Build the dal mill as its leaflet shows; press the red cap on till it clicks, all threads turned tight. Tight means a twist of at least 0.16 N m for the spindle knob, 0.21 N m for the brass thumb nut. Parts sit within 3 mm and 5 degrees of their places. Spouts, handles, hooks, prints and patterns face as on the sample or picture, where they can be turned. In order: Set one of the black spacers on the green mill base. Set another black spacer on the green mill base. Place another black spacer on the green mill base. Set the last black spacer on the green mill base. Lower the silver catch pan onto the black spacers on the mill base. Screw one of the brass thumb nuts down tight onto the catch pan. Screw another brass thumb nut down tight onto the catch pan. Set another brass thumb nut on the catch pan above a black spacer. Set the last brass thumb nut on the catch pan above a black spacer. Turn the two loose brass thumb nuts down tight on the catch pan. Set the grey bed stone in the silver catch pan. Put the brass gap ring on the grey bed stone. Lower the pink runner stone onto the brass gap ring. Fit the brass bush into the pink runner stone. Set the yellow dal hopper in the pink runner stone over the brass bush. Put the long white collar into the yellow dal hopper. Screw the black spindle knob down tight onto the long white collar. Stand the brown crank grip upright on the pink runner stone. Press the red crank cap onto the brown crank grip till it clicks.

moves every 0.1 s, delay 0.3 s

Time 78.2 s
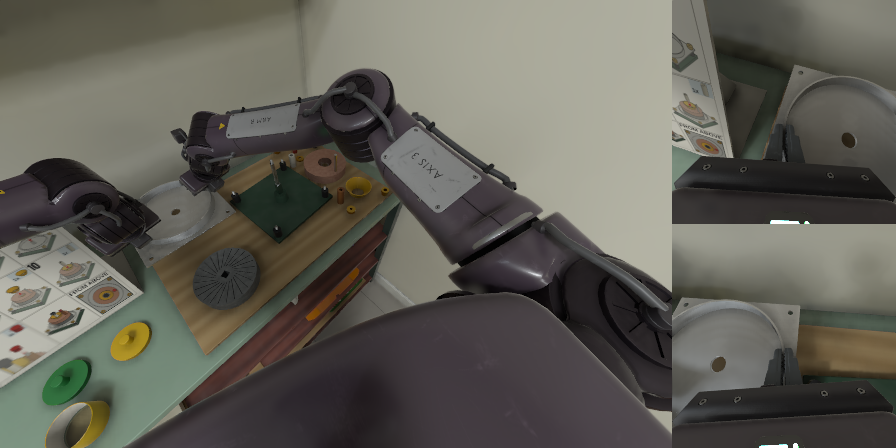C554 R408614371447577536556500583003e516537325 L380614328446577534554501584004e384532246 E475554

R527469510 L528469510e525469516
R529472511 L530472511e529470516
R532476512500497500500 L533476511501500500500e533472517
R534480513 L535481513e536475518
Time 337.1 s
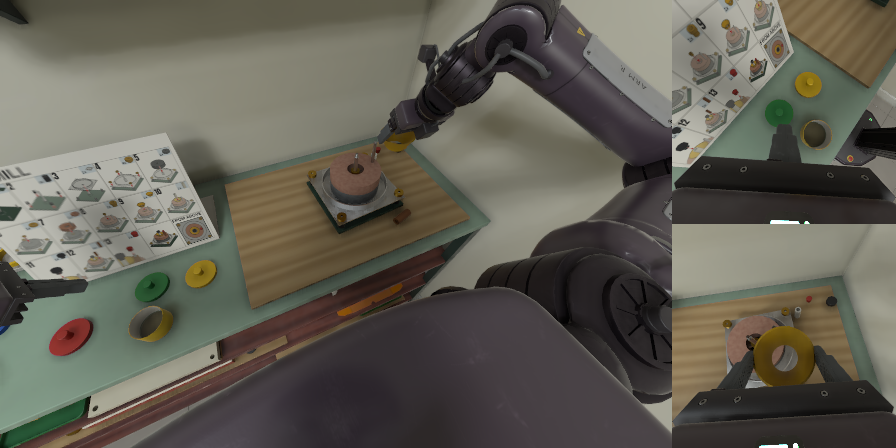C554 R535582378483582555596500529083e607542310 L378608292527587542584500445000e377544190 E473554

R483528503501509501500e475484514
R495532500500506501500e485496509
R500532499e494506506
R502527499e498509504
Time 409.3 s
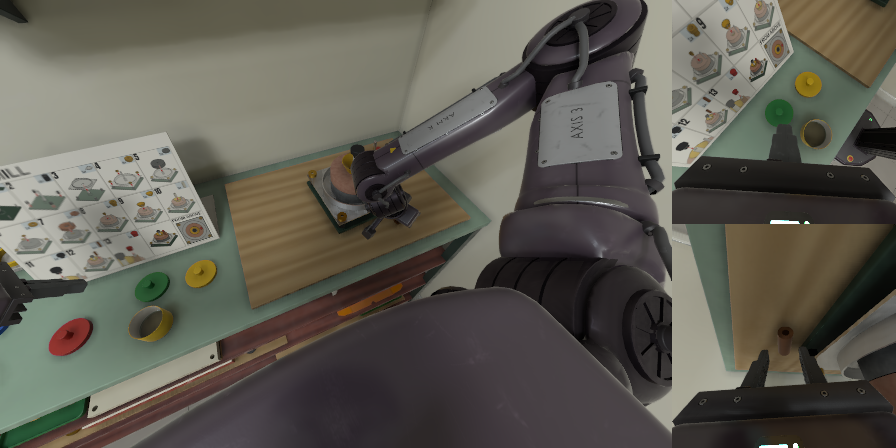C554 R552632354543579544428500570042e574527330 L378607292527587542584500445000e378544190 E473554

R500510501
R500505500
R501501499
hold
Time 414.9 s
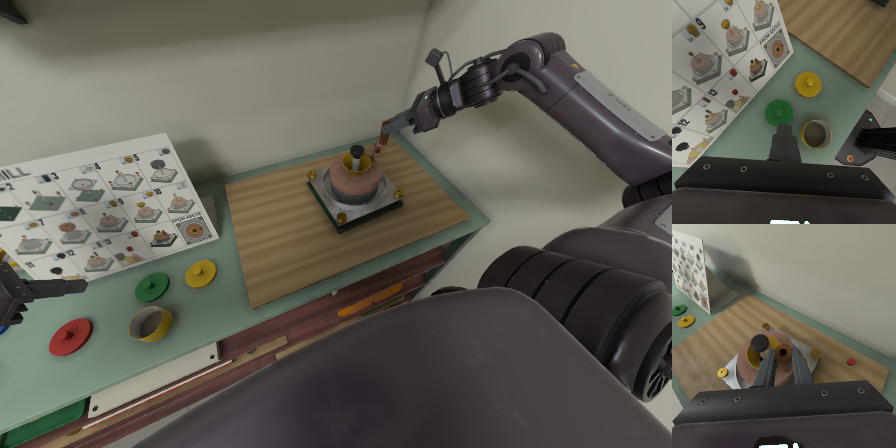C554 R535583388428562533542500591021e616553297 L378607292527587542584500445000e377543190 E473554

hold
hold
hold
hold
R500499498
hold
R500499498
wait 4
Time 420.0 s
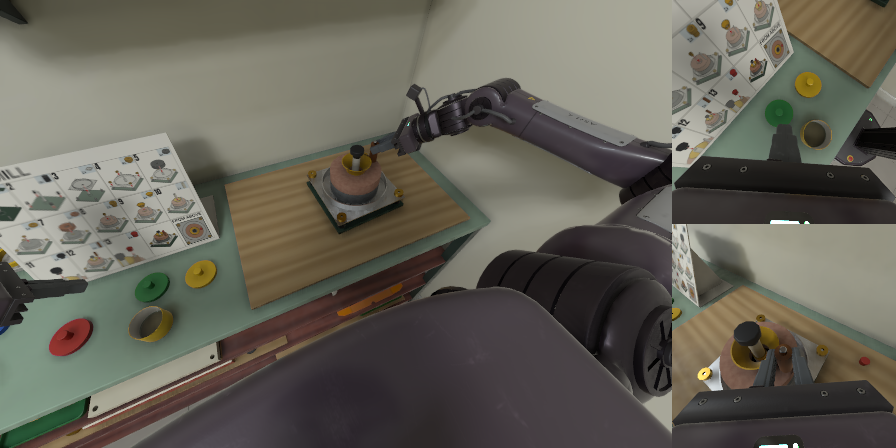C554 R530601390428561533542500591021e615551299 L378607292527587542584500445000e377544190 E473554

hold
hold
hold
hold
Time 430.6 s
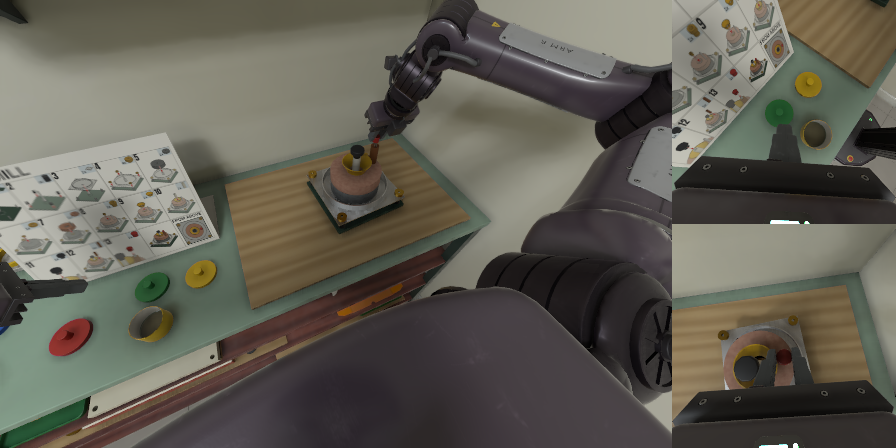C554 R530592391483587547594500534021e602535315 L378607292527587542584500445000e378544189 E473554

hold
hold
hold
R500502499
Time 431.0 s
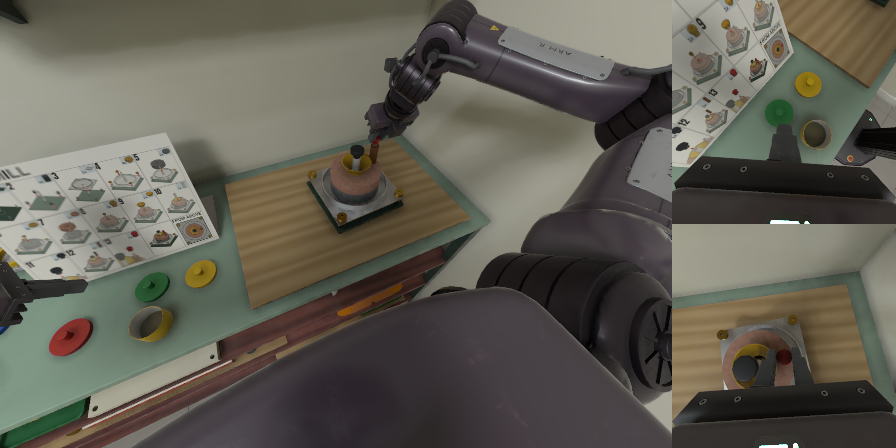C554 R530593391483587547594500534021e602535315 L378607292527587542584500445000e378544190 E473554

R500505499
R501506499
R501506499
R500508499
R500511498
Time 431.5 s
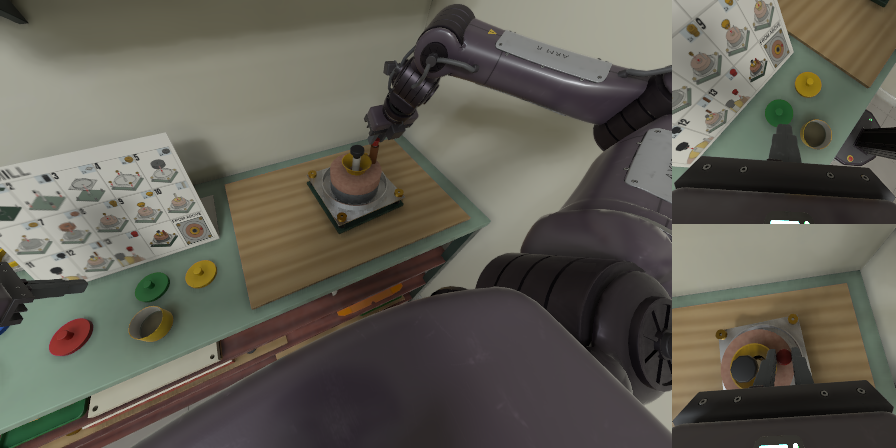C554 R530594391483587547594500534021e602536315 L378607292527587542584500445000e378544190 E473554

R500513498
R501516498
hold
hold
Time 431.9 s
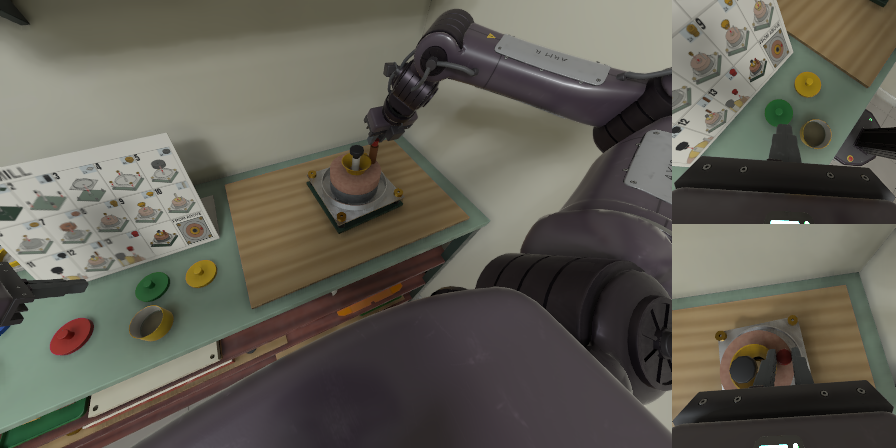C554 R530594392482586549594500534021e602536315 L378607292527587542584500445000e377544191 E473554

hold
R500512497
R501509496
R501506496
R501502495
R501500495
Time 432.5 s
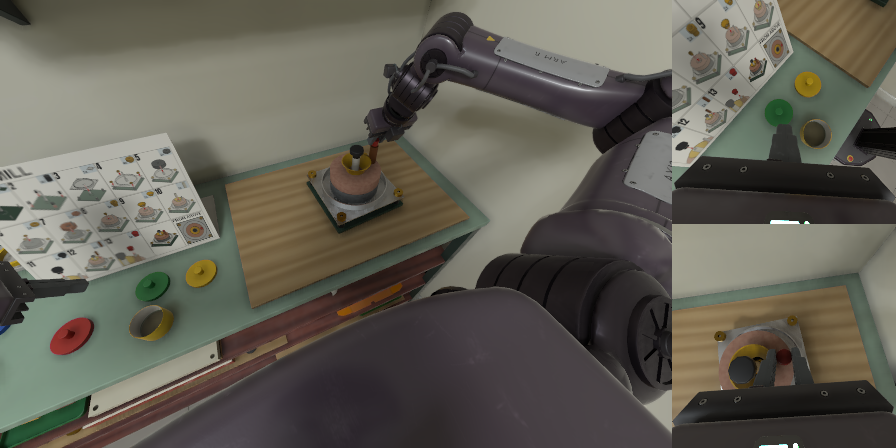C554 R530595392482585549594500534021e602537315 L378608292527587542584500445000e377543191 E473554

R500498495
R500497496
hold
hold
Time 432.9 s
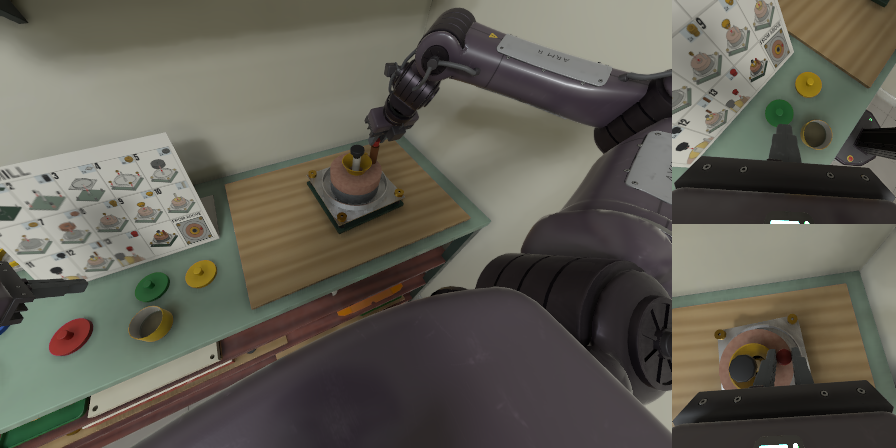C554 R531595391483586548594500534021e602536314 L378607292527587542584500445000e378543190 E473554

hold
hold
hold
hold
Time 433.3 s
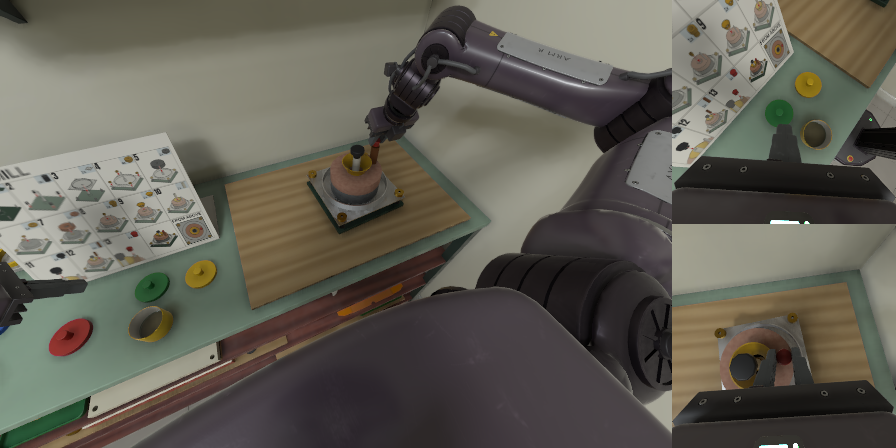C554 R531594390483587547594500534021e602536314 L378607292527587542584500445000e378544189 E473554

hold
hold
R501498498500500501514
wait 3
R501500498500500500500
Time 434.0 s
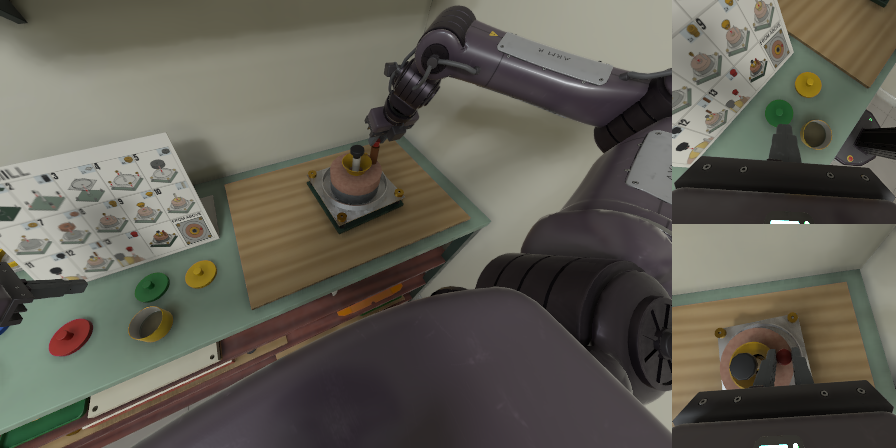C554 R531595390483587547594500534021e602536314 L378607292527587542584500445000e378544189 E473554

hold
R501498500
R501492499
R503482499
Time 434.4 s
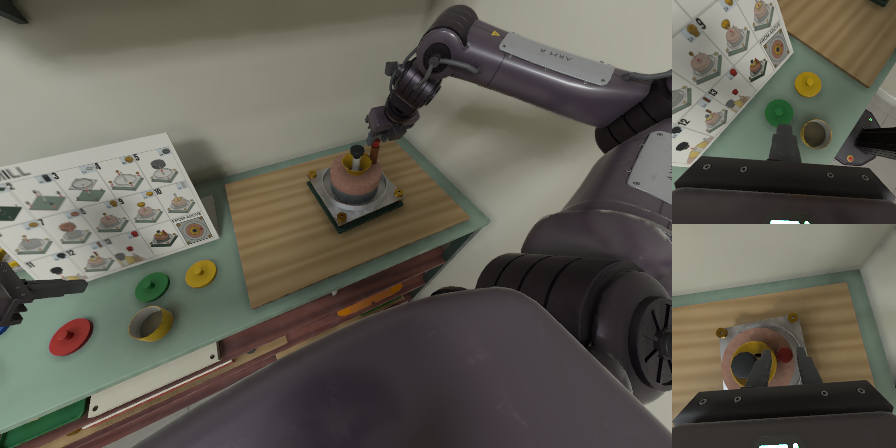C554 R531594390483587547594500534035e603536314 L378607292527587542584500445000e378544190 E473554

R508472501499500500500
R518467503498500499540
R530468506498500499540e503493495
R537475508498500499540e504494494
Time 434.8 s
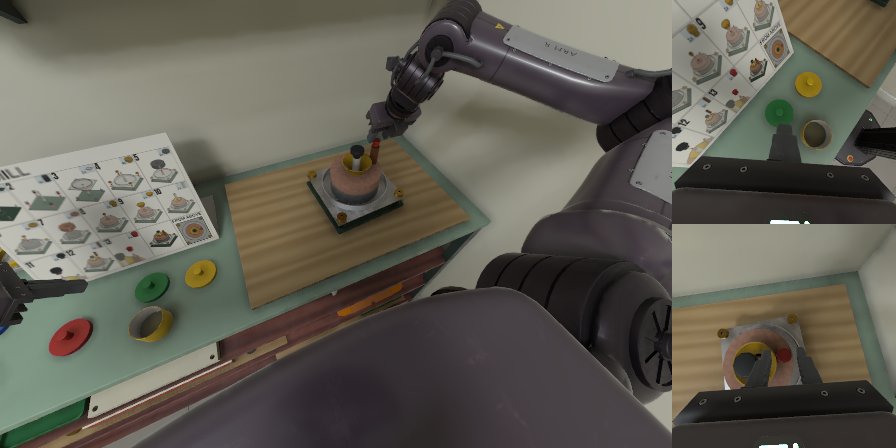C554 R531590390483587547594500534035e602536314 L378607292527587542584500445000e378544189 E473554

R538484508498500499540
R531491506498500499540
R521495504499500500531e502497497
R511497502
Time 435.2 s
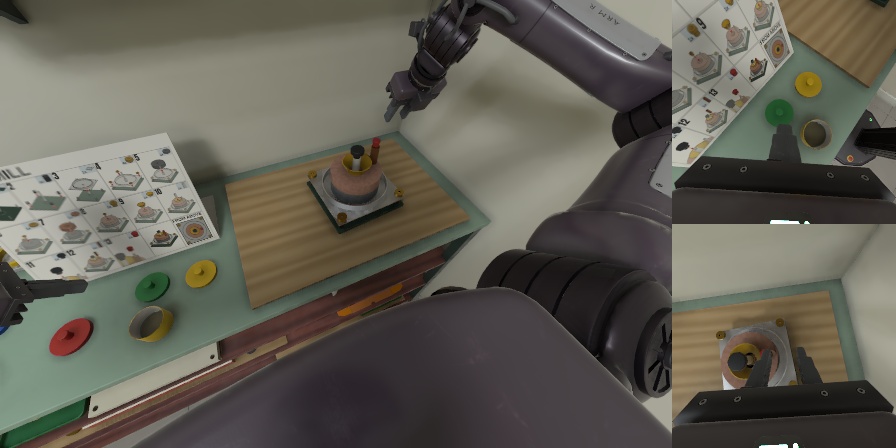C554 R545576393484588544594500535042e605534311 L378607292527587542584500445000e378544190 E473554

hold
hold
hold
hold
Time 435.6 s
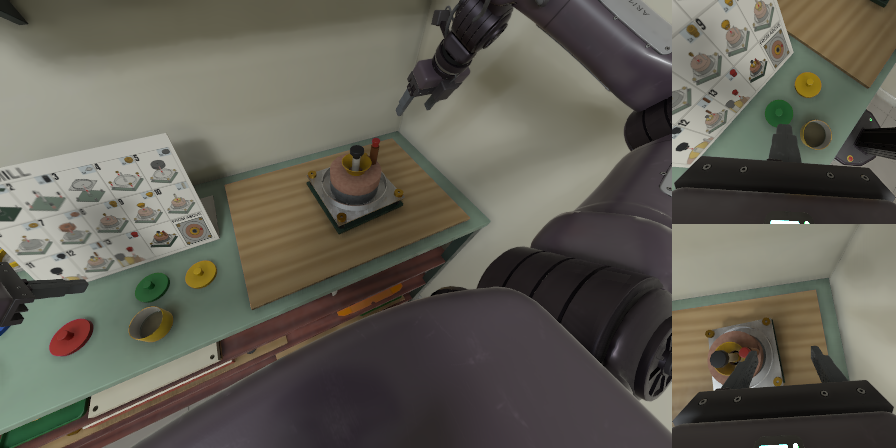C554 R552575395483589543594501535075e606534309 L378608292527587542584500445000e377544190 E473554

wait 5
R501499499 L500499499500500500540
L500499499500500500540
L501500499500500500540
L501500499500500500540
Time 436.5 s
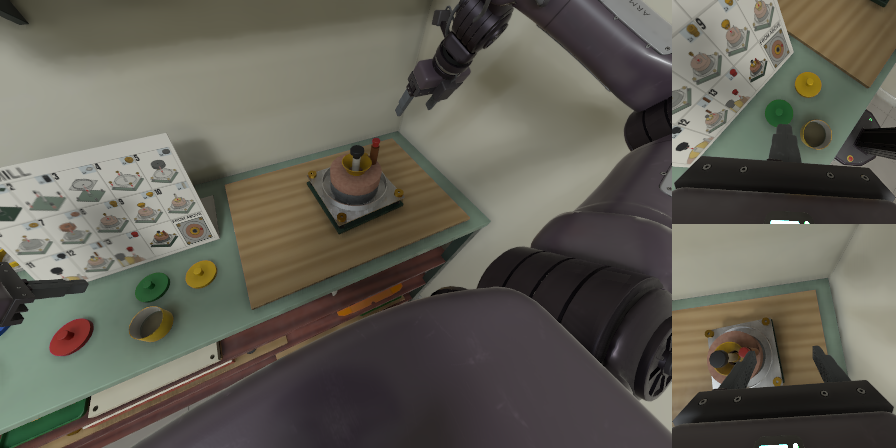C554 R553575395484589543594501535080e606534309 L378608292527587542584500445000e378544190 E473554

L501499499500500500540
L500499499500500500540
L500499499500500500538
hold
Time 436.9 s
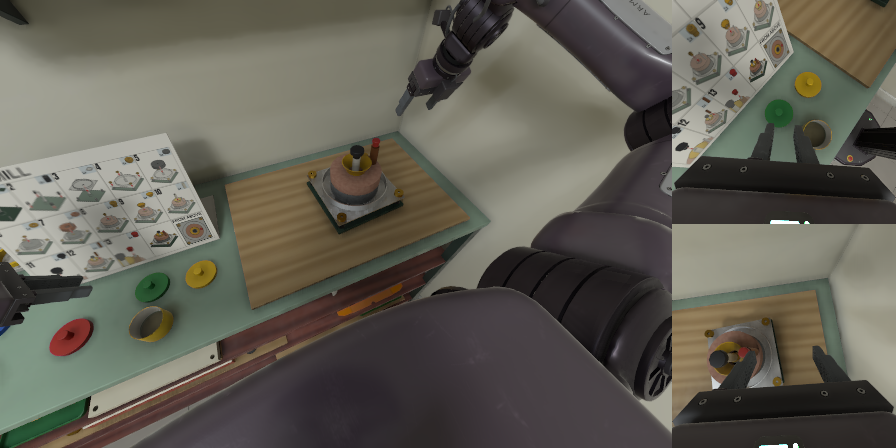C554 R553575395484589543594501535080e606534309 L378608292527587542584500445035e378543190 E473554

hold
hold
hold
hold
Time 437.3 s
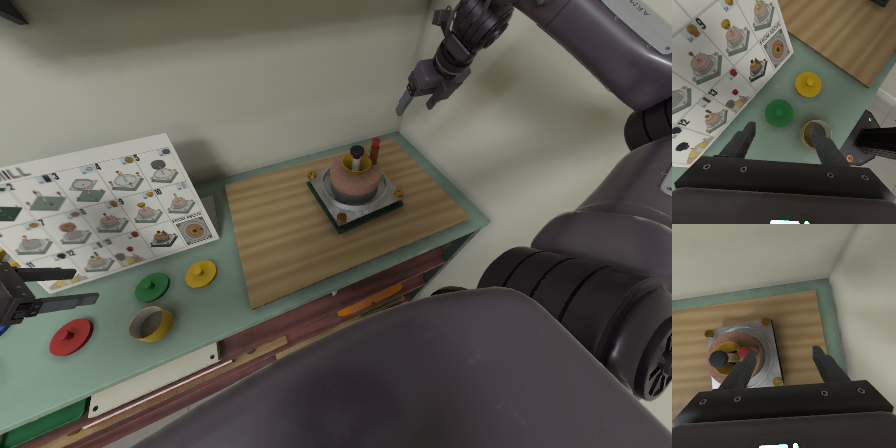C554 R553575395484589543594501535080e606534309 L378608292527587542584500445080e377543190 E473554

hold
hold
L499500499
hold
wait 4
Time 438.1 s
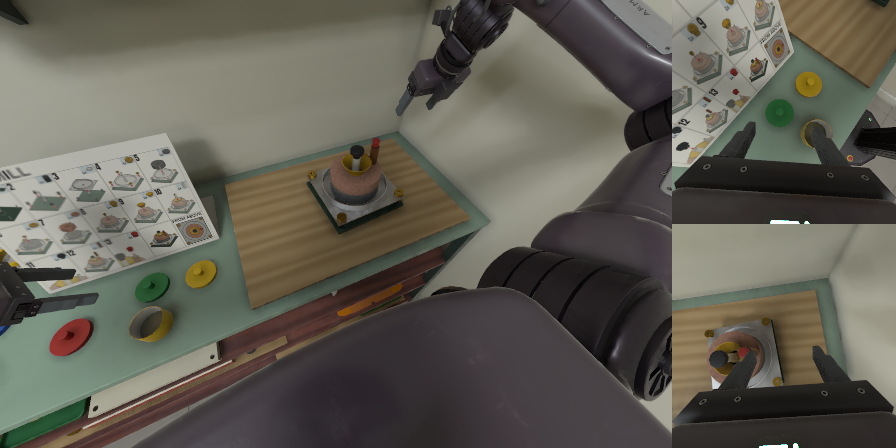C554 R553575395484589543594501535080e606534309 L378608292527587542584500445080e377543190 E473554

hold
hold
hold
hold
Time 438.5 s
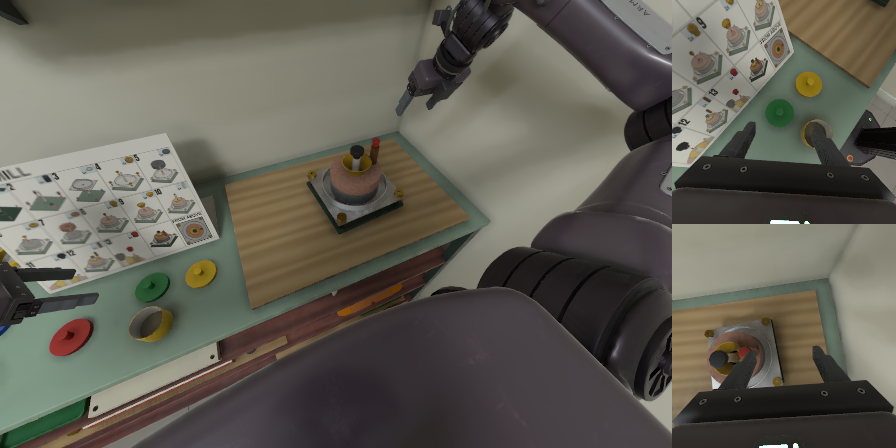C554 R553575395484589543594501535080e606534309 L378608292527587542584500445080e377543190 E473554

hold
hold
hold
hold
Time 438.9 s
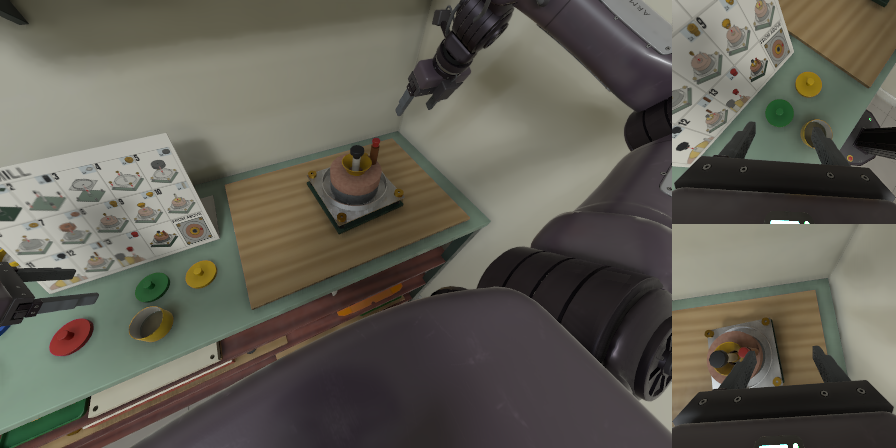C554 R553575395484589543594501535080e606534309 L378608292527587542584500445080e377543190 E473554

done
